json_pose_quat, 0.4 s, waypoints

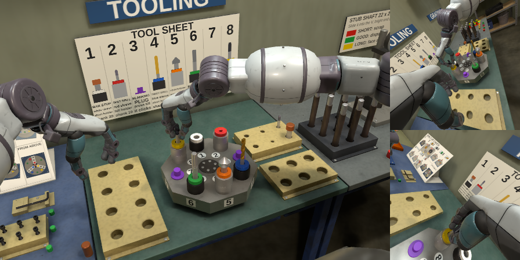R 866 74 174, 4 2 -100, 87 49 4, 7, tips 21 44 153, 34 71 155, 9 71 154. L 727 332 247, 0 1 -100, -53 85 0, 56, tips 21 -20 153, 34 -96 155, 9 -96 155. Base. Camera 64 318 766, 77 -29 -57, -37 -93 -4
{"right": {"position": [0.866, 0.074, 0.174], "rotation": [0.012, 0.503, 0.864, 0.018], "gripper": 0.007, "thumb": [0.021, 0.044, 0.153], "index": [0.034, 0.071, 0.155], "middle": [0.009, 0.071, 0.154]}, "left": {"position": [0.727, 0.332, 0.247], "rotation": [0.003, -0.273, 0.962, 0.002], "gripper": 0.056, "thumb": [0.021, -0.020, 0.153], "index": [0.034, -0.096, 0.155], "middle": [0.009, -0.096, 0.155]}, "base": [0.000, 0.000, 0.000]}

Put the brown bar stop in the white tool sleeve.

{"right": {"position": [0.866, 0.074, 0.194], "gripper": 0.022, "thumb": [0.021, 0.035, 0.153], "index": [0.034, 0.080, 0.155], "middle": [0.009, 0.080, 0.154]}, "left": {"middle": [0.009, -0.097, 0.155]}}
